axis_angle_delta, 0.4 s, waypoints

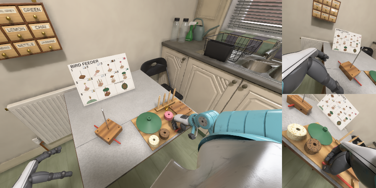R 246 -467 787, 0 0 -100, 98 -20 0, 14, tips 15 32 125, 21 62 125, 4 61 125. L 454 32 895, 0 -82 -57, -100 0 0, 96, tips 15 12 123, 21 -106 124, 4 -106 125. Base. Head -45 41. Camera 130 -60 1368, 54 -54 -65, -70 -71 0

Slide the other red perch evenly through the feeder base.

right position: 0.1 -0.1 -1.0; rotation: 0.37 -0.74 0.56 0.5; thumb: -0.1 0.0 0.0; index: 0.0 0.0 0.0; middle: 0.0 0.0 0.0
left position: 0.0 0.0 0.0; rotation: 0.83 -0.49 0.28 0.6
base: 0.0 0.0 0.0
head: 0.1 0.0
